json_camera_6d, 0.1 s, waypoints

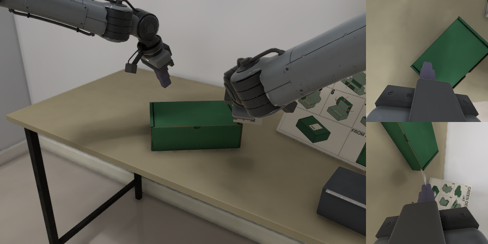R 154 -35 823, 18 19 97, 16 -97 16, 0. L -53 -121 1022, 26 62 74, 64 46 -61, 0. Base. Camera 522, 2 -89 -45
{"right": {"position": [0.154, -0.035, 0.823], "rotation": [-0.971, -0.126, 0.204, 0.161, -0.973, 0.165], "gripper": 0.000}, "left": {"position": [-0.053, -0.121, 1.022], "rotation": [0.722, -0.633, 0.281, 0.643, 0.463, -0.609], "gripper": 0.000}, "base": [0.000, 0.000, 0.000]}

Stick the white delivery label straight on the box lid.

{"right": {"position": [0.104, -0.069, 0.890], "rotation": [-0.996, -0.057, 0.073, 0.069, -0.982, 0.178], "gripper": 0.000}, "left": {"position": [-0.052, -0.122, 1.022], "rotation": [0.722, -0.633, 0.281, 0.643, 0.463, -0.610], "gripper": 0.001}, "base": [0.000, 0.000, 0.000]}
